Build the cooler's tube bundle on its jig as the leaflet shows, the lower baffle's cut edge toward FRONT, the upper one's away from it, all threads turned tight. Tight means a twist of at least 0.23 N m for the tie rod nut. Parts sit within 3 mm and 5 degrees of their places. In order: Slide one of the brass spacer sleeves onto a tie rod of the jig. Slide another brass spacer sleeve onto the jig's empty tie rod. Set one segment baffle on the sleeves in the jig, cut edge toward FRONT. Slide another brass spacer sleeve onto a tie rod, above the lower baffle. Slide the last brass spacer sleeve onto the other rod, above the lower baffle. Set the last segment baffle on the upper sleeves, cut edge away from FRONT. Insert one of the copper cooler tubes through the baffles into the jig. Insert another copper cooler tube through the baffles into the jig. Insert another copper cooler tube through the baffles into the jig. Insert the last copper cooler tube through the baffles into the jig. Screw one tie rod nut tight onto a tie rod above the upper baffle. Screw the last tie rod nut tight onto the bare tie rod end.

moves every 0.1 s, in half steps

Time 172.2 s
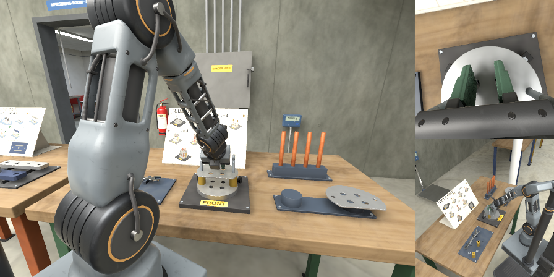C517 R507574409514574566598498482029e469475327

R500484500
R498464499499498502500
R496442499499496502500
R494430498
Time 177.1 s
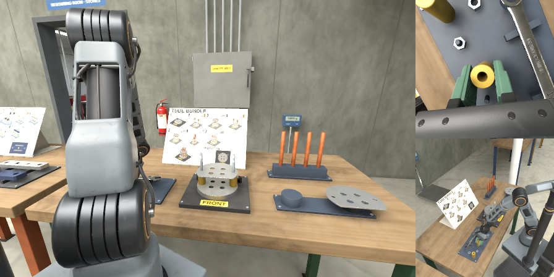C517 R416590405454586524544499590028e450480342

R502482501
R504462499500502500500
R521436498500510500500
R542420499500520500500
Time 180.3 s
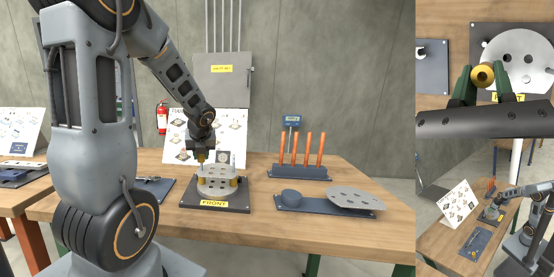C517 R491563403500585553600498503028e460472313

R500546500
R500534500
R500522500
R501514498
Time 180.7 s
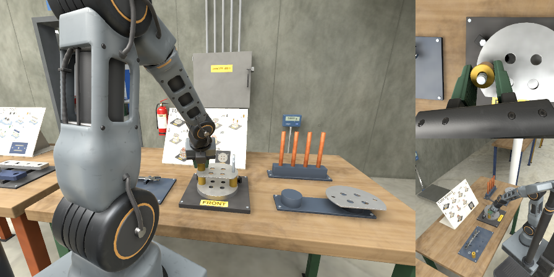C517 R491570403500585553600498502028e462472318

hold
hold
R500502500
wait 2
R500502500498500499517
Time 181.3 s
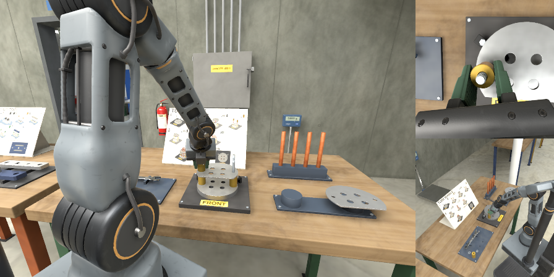C517 R491570403500585553600498502028e463473319

hold
hold
hold
hold
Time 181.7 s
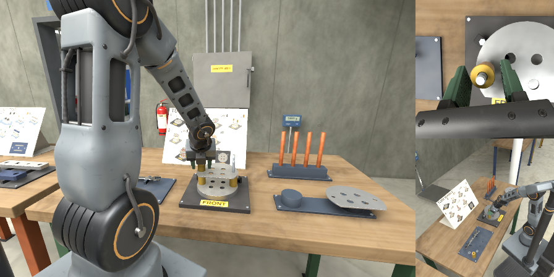C517 R491571403500585552600498502045e463473319

hold
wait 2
R500486494
R499468483
R491444470502496501500
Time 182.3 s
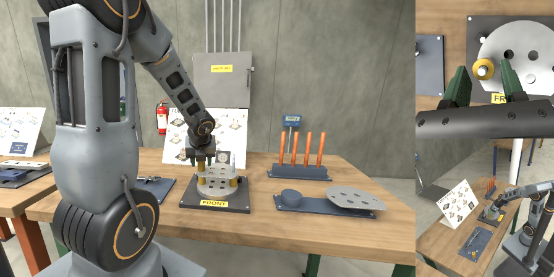C517 R491566400500585553600498503045e461472315

R478430464502492501500
R453430464502486501500
R426442470502478501500
R404462480502474501500
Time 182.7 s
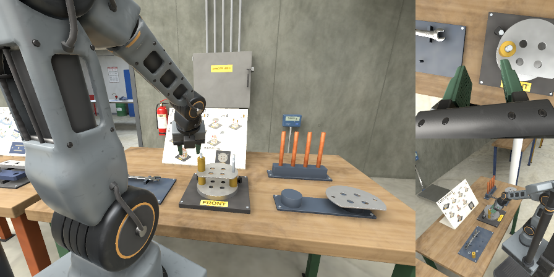C517 R479552394494584554599498515045e453472299

R392482489502472501500
R387498498501470503500
R388508502503470503500
R389516507503470503500
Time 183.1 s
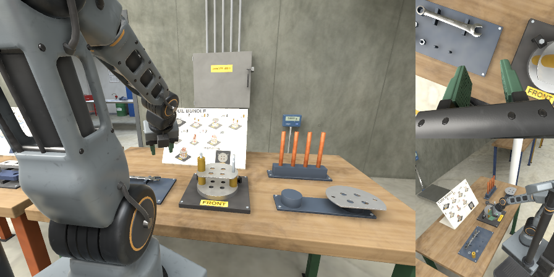C517 R456552394482583553594498535045e455473292

R391522507503470503500
R388528508503470503500
R389530511503470503500
R391532514503470505500
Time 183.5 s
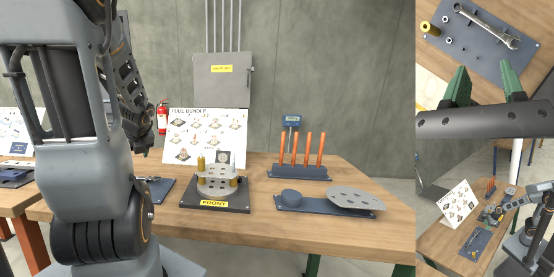C517 R433558396470581550584498554045e459472299

R393534514503470505500
R395536515505470506500
R395538515505470506500
R396540515503472503500
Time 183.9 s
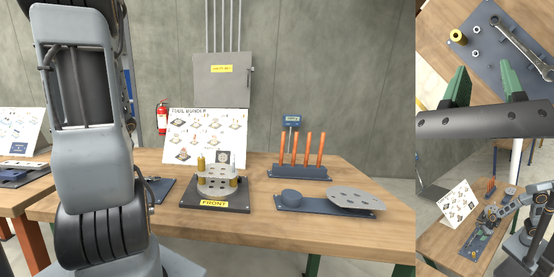C517 R412566400458580544571499570045e455472314

R398542516503472503500
R402544517503476505500
R413544516501484504500
R437536514501490503500
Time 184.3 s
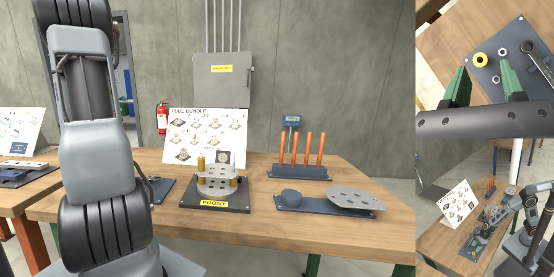C517 R393575403451579538561499580045e446476330

R460526508
R480514504
R493506502
hold
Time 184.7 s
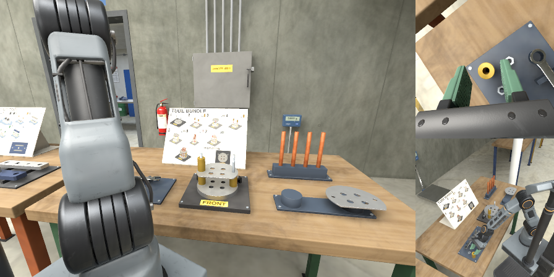C517 R389578404450578538560499580045e443478334

hold
R497514501
R495528503
R492540506
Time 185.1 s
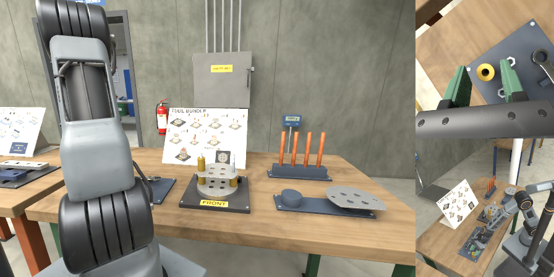C517 R388582405450578538560499580045e441479336

R492542506
R494538505
R495530503
R497516501
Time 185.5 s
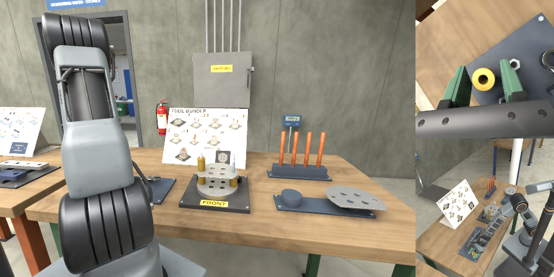C517 R387590405451579537559499580045e438482342

hold
R500500500
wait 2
R500500500500500500460
R500500500500500500460
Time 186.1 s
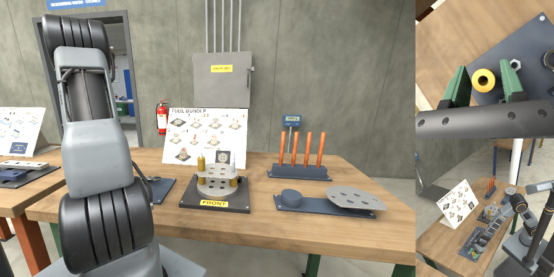C517 R387590406451578537559499580045e437483343

R500500500500500500460
hold
R500500500500500500465
hold
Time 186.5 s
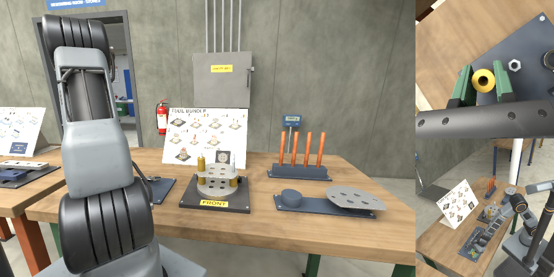C517 R387590406451578537559499580028e437483343

hold
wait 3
R503482499
R507460498
R530436499500504500500
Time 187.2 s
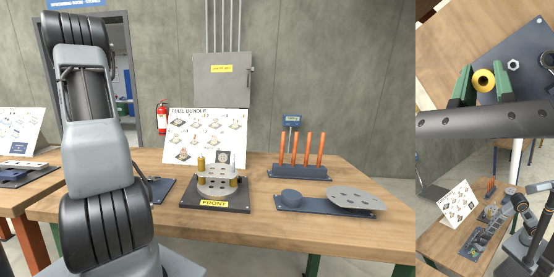C517 R387586406450578538559499580028e439481340

R558426497498510499500
R583426497500518500500
R597434497500526500500
R606444498500530500500
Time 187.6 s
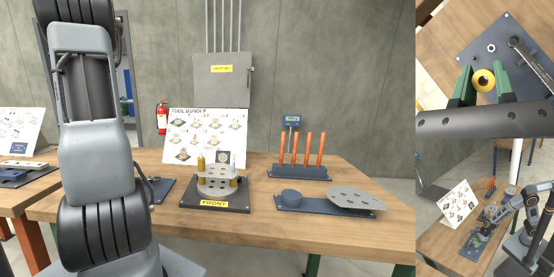C517 R403571405455578543569499573028e450474326

R611450500501534498500
R612458498501534498500
R614460498500534500500
R616464497500534500500
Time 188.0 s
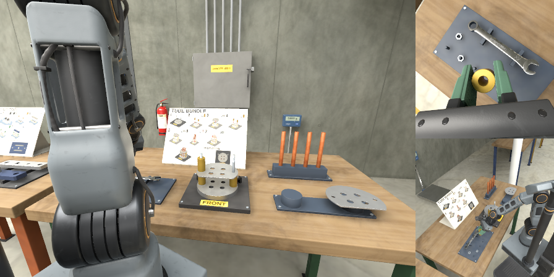C517 R426561404466578553584499554028e457472311

R618466498501534498500
R620468498501534498500
R618472498500534500500
R618474498500534500500
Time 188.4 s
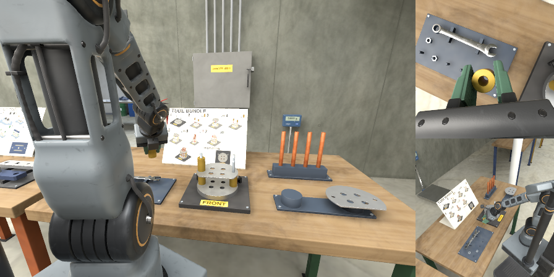C517 R451554403480577560594499533028e457472300

R620474498500536500500
R620476498501536498500
R621480496501534498500
R623482497501534498500
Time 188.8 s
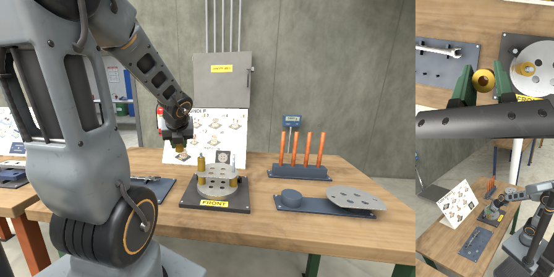C517 R476549402495577564600499509028e454472299

R623484495500534500500
R623488497500534500500
R623492495501532498500
R619498496501526498500
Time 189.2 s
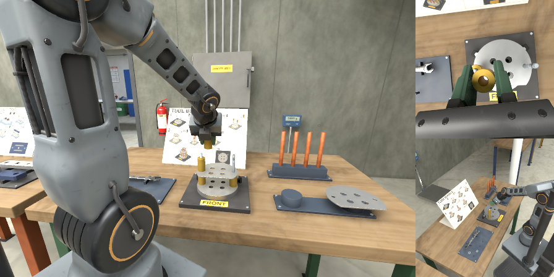C517 R501547401510577563599499485028e455472305

R609504495503518499500
R585510498502512501500
R557512499
R530506499
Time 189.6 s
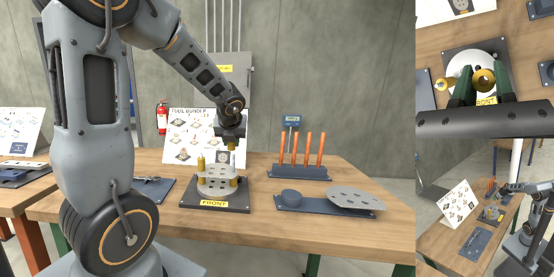C517 R519549400516577562597499476028e461472312

hold
R500498500501500498500
hold
R500500500
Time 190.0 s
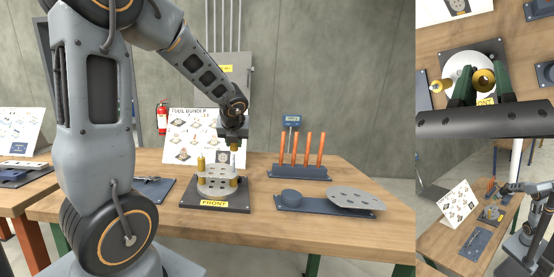C517 R520549400516577562597499476028e462472313

hold
R499506497498500499500
R498514499
R500518500497500501500
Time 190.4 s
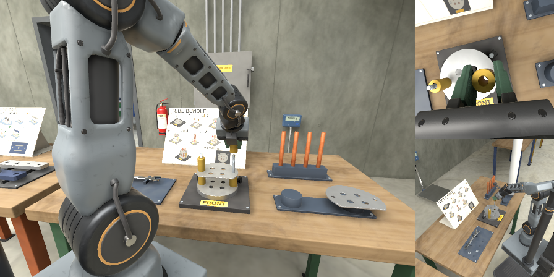C517 R520551400516577561597498476028e462472313

R500518500
R501518498
R500520500
R500526500
